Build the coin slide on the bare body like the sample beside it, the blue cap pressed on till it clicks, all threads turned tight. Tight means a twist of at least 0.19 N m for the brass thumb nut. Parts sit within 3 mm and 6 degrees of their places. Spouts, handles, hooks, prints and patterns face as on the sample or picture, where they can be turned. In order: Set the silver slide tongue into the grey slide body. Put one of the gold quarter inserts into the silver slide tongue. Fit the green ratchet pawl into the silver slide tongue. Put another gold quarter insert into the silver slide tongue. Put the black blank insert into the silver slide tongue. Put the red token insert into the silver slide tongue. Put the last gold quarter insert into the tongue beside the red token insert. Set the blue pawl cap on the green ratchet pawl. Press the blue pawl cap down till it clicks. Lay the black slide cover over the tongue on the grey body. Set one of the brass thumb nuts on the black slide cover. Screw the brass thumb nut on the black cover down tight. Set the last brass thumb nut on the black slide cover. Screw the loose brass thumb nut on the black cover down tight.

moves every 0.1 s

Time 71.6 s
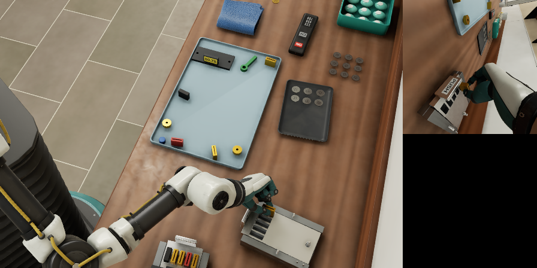C557 R538783380562573470534509594000t517537624i518558626m506545563r490543556l478542551e433740332

hold
R499499501503503498500
R499499501506506497500
R498499500507507496500
R498498500506507496500
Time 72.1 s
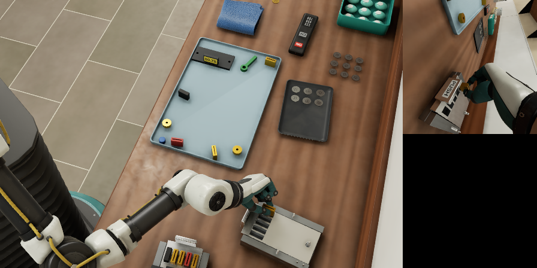C557 R538783380562573471540502592000t517537624i518558626m506545563r490543556l478542551e431741331

hold
hold
hold
R500499501500500499500
R500499500
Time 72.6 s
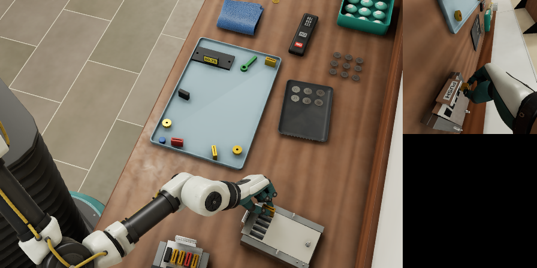C557 R539783380563572471544498590000t517537624i518558626m506545563r490543556l478542551e430742331

R499499500501500499500
R499501500
R499503500
R499504501
R499505500
